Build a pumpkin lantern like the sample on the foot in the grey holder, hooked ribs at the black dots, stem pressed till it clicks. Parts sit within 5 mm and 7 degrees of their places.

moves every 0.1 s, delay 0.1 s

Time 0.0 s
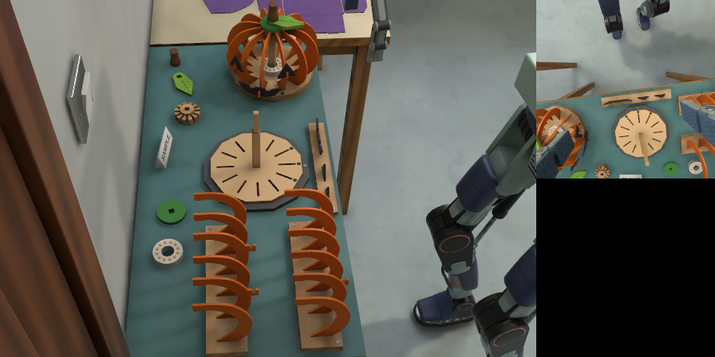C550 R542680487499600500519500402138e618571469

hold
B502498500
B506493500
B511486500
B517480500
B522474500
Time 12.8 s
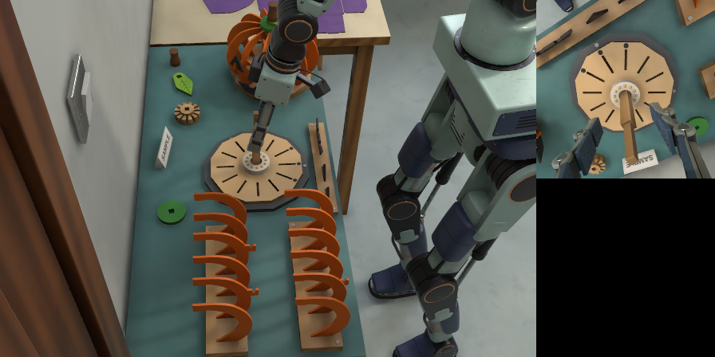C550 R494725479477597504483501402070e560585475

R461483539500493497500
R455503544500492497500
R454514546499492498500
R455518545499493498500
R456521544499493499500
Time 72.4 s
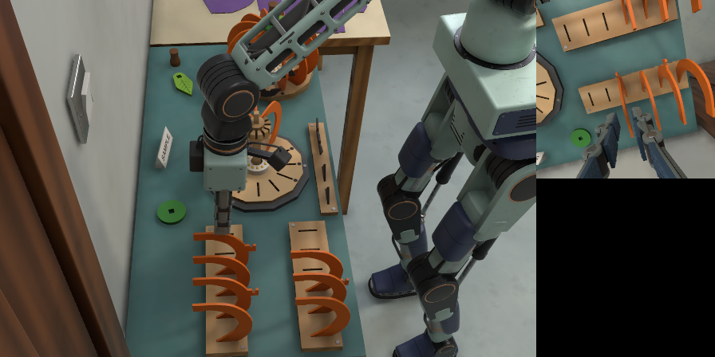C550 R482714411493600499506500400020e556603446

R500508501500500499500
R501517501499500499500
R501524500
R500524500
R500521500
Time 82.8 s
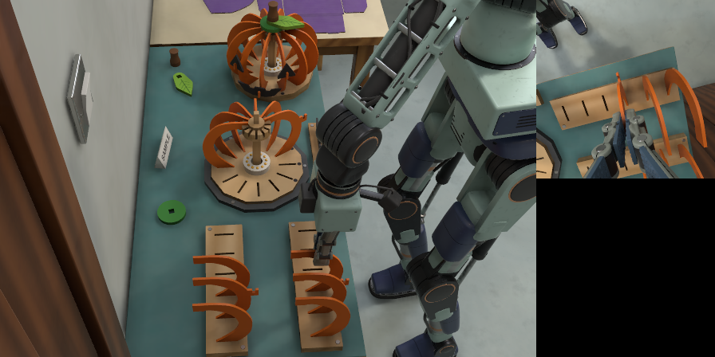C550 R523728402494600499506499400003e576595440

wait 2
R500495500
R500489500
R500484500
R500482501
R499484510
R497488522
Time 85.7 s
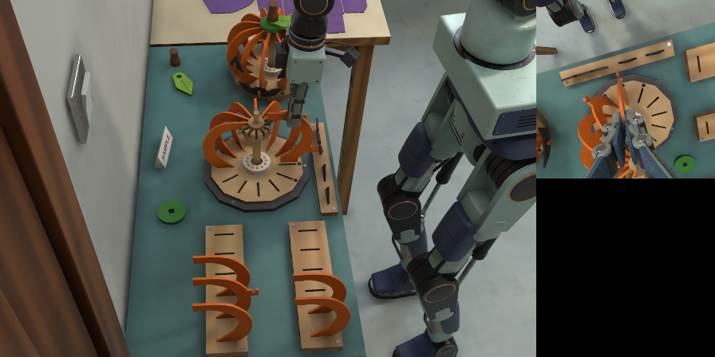C550 R513722478492600500505500400003e567579478

R499504497502499499500
R499504498
R499503500
R499504501
R499505500
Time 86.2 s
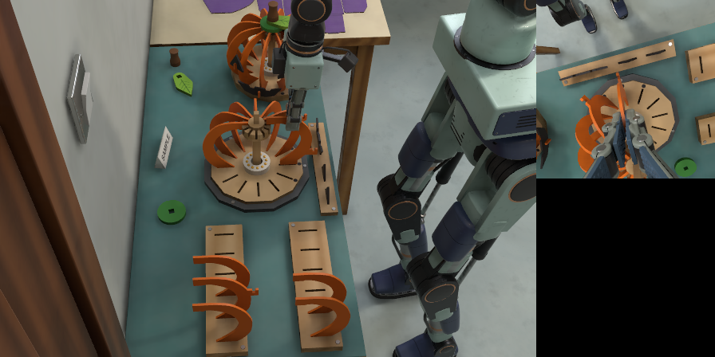C550 R512724477492600501506502400003e565581475

R499505500500500499500
R499505500
R500506500
R500505500
hold
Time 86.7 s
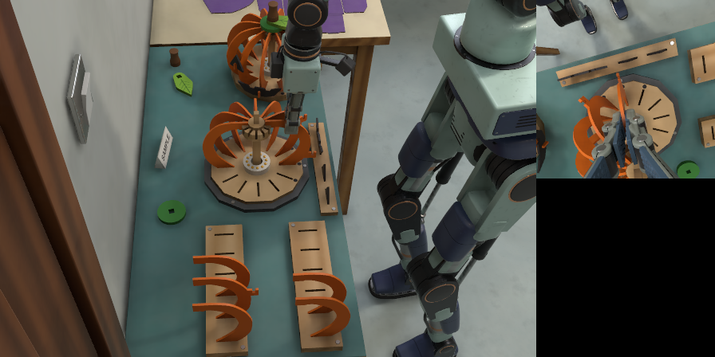C550 R512727477493600501506502400003e562582475

hold
hold
R500500500500500500510
hold
hold
hold
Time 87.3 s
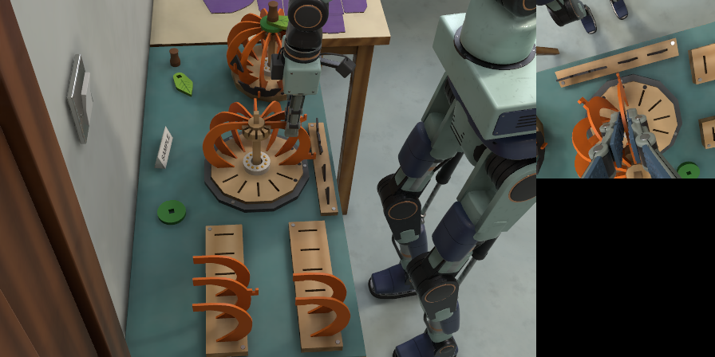C550 R512727477493600501506502400014e562583475

R500495500
R500481500
R498472494
R493473481
R488479467500500500504
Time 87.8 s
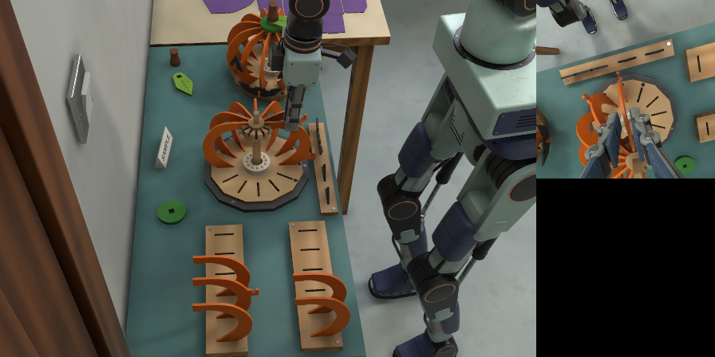C550 R511719475493600501506501400016e569579475

R483486456
R481491449
R480496447
R480497445
R480499446
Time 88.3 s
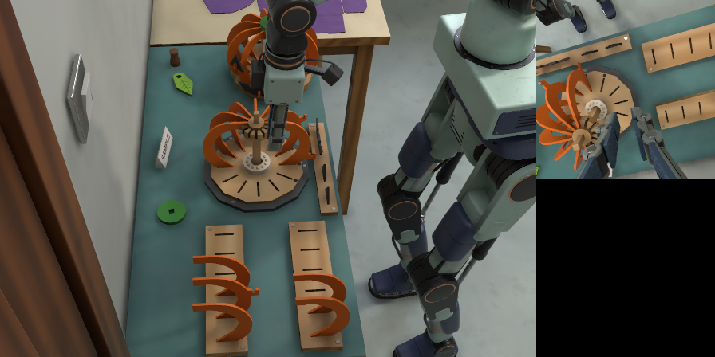C550 R502713450493600501506502400020e568584463

R480500446
R480501446
R480500446
R480500447498499501500
R481501449
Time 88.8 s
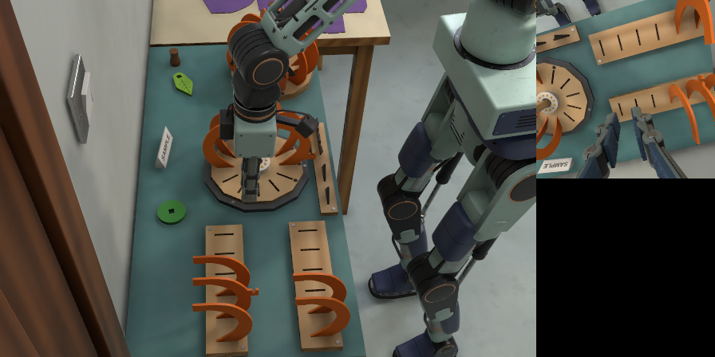C550 R491712420494600501506502400020e561597449

R483502455e491527478
R486502462
R490503473
R494503485
R497503494
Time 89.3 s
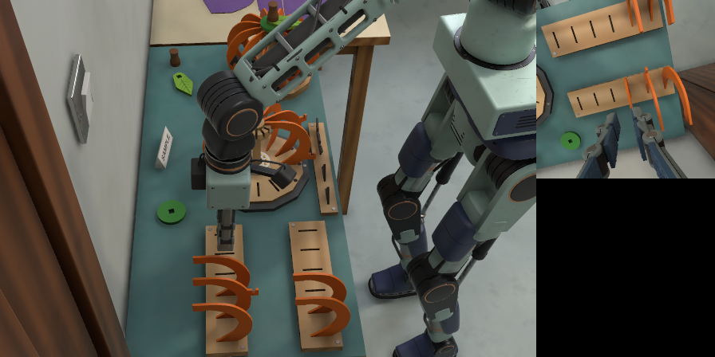C550 R483713400493600500506501400020e557609441

hold
R500501500
hold
hold
R500508500
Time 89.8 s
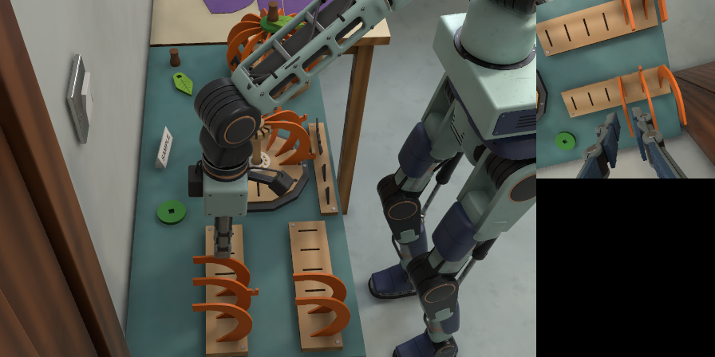C550 R483714399493600500506500400020e557609440

R501517501
R501524501500501499500
R501524500
R500522500
R500516500
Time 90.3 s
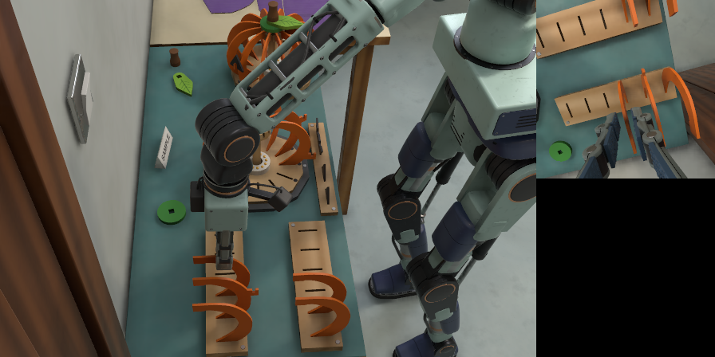C550 R483725400494600500505500400020e554614439

R500509500
hold
hold
R500500500500500500480
hold
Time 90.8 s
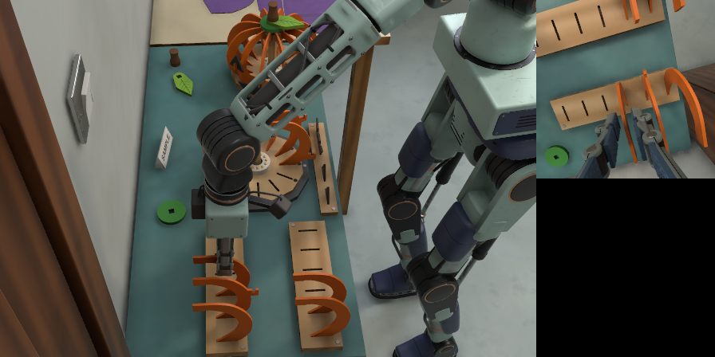C550 R483728400494600500505500400018e553615438

hold
hold
hold
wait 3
R500494500
R500488500
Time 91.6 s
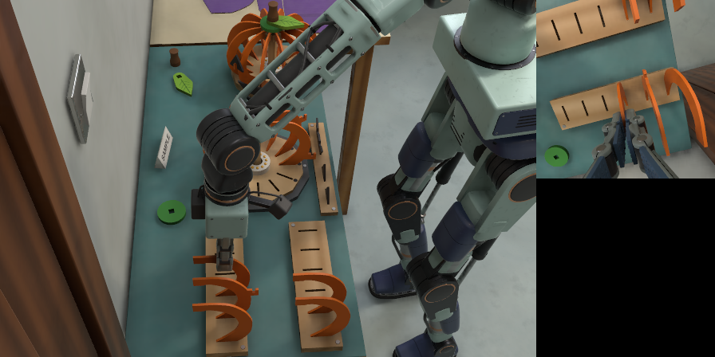C550 R483728400494600500505500400003e553615438

R500483500
R500482501500501500500
R500485507500508500500
R500489514499516499500
R499492523499525499500
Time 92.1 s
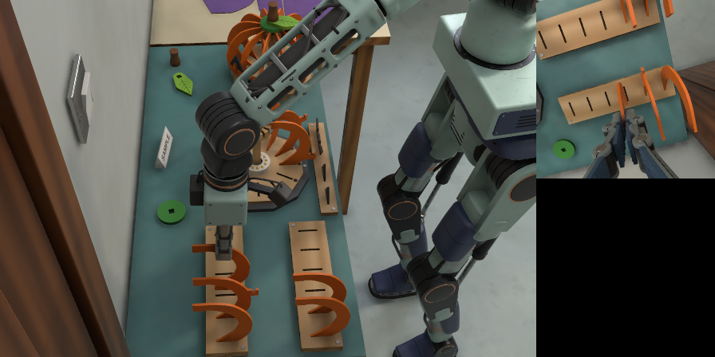C550 R483720401494600500501500400003e555611440

R498495530499533499500
R499498533499537499500
R499499534499537498500
R499499534500537498500
R499500533500537499500e503497500
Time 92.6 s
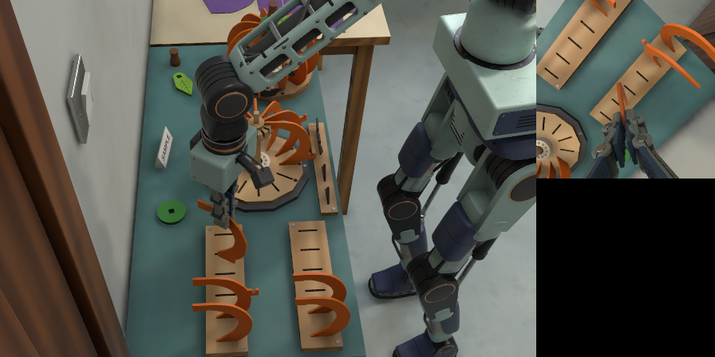C550 R483717418497600500439498421003e557605444

R499501533501538499500e504498499
R499500533501537499500e502498500
R498500534501538499500e500499501
R498500533501537500500e500499502
R499500534501537500500e499500501
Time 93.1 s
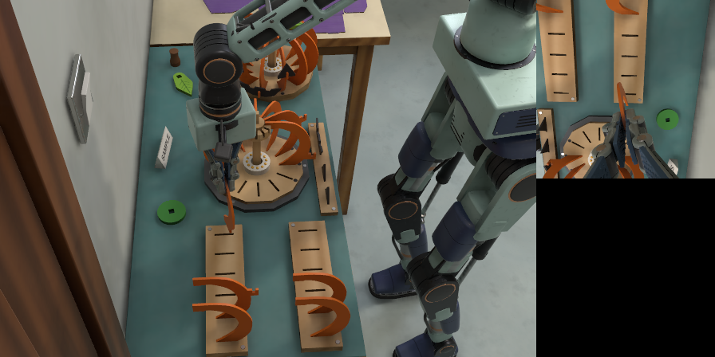C550 R482718436500600502402500480003e558604444

R499499534501537500500e498501500
R499499533501537500500e497503500
R499500534502538500500
R499501533502537500500
R498501533502537500500
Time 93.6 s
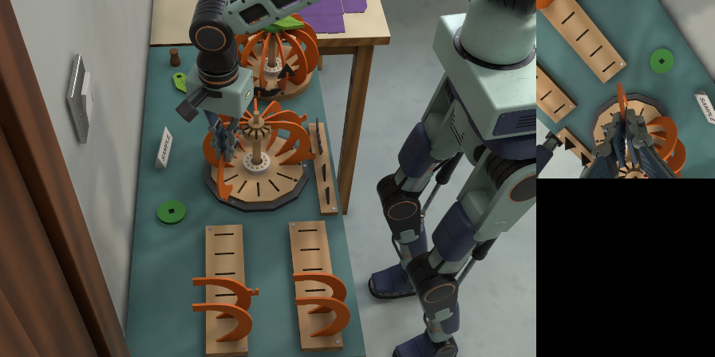C550 R482718454502600503413500548003e556605445

R499501530502533500500
R499502525502527500500
R499507515501517500500
R500512505500507500500
R500510501
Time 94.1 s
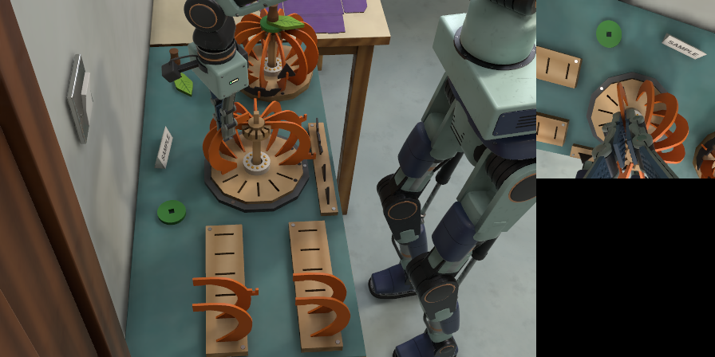C550 R481719467504600504444499583003e553608445

hold
hold
R500500500
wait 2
R499501500500500499500
R498503500499500498500
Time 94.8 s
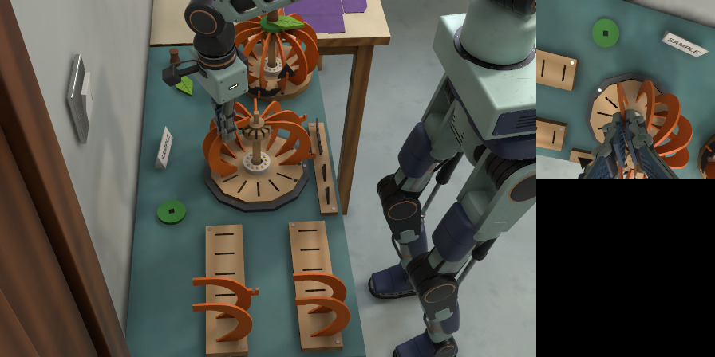C550 R481722467504600504445499584003e552609445

R497504500498501498500
R499504500
R501503501
hold
hold
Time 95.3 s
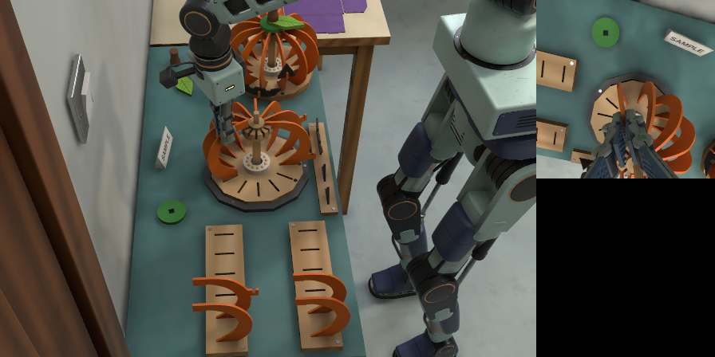C550 R481724467506600502446502584003e550610446

hold
R500501500
R500502500
R500504500
R501505500
R501505501
R501505501
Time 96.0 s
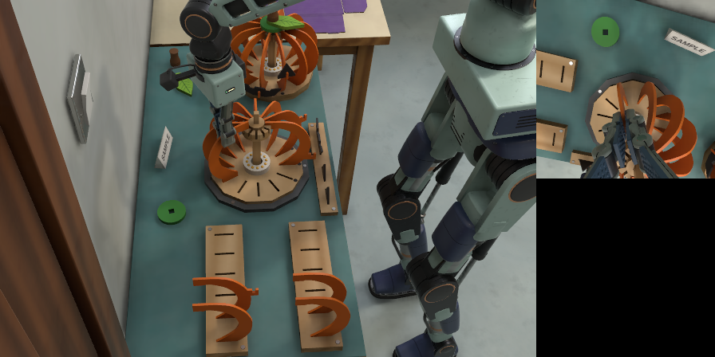C550 R481725467506600502446502584003e549611446

R500506500499499500500
R500506500500499500500
R500504500
hold
hold
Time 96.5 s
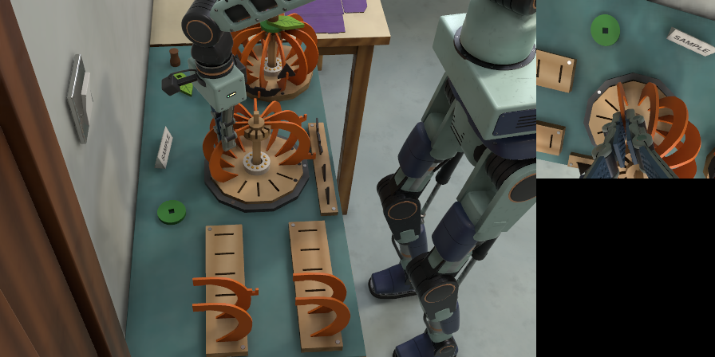C550 R481728467506600502445502584003e549612446

R500502500500500500510
hold
R500501500
hold
R500491500
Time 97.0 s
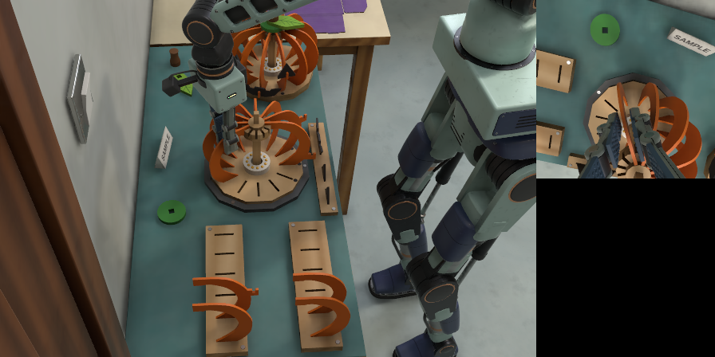C550 R481728467506600502445502584016e549612446

R500478500
R504470493499493500500
R511470480498481500500e522478499
R517473470498471501504
R520476463499464501500
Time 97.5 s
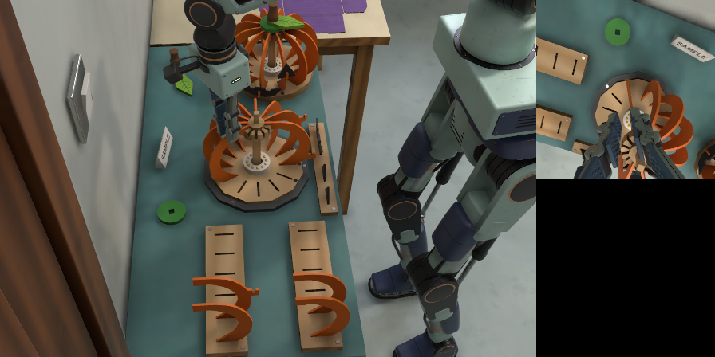C550 R484716462505600501431503572016e558602446

R522477461499460501500
R522479461498461501500
R522481461498461500500
R522482461499461500500
R522483460499461501500
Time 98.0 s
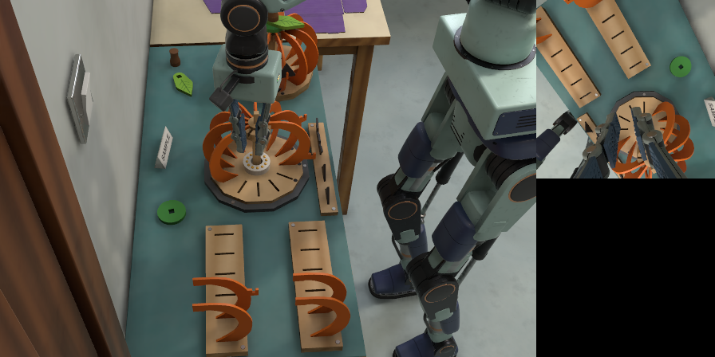C550 R496704441501600500400501507020e572590448

R522485460499461501500
R522490461500461501500
R522496461500461501500e514496498
R522502461500461501500
R523507460500461502500
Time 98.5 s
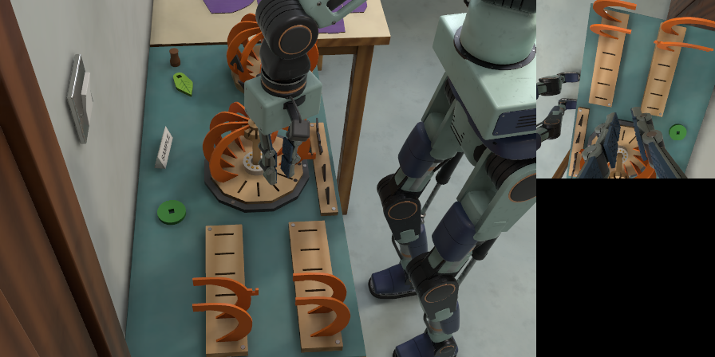C550 R506698421498600500418499443020e579587449

R522512461500461502500
R522516461501460501500
R521520462501462501500
R521523463501464502500
R517523471501471502500
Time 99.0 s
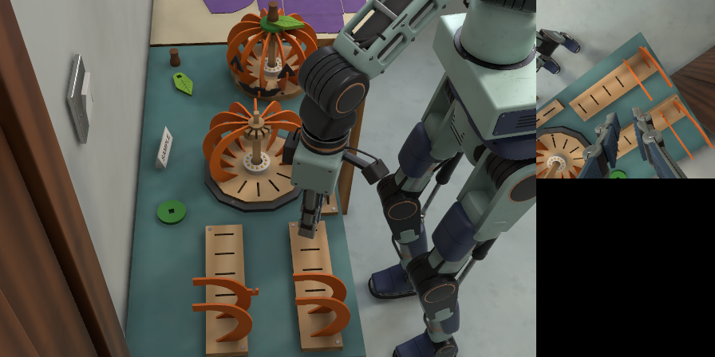C550 R519707398495600500484499401020e581591443

R509520484500484501500
R503515494499493500500
R500508499
R501503500
hold
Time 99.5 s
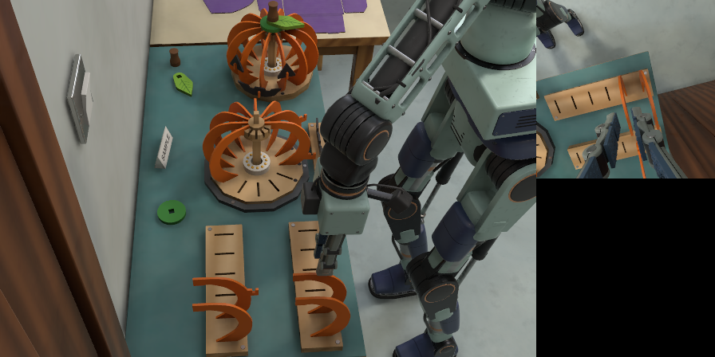C550 R523714392493600499507499400020e580594440

hold
hold
R501508500
R502517500
R502523501500501499500
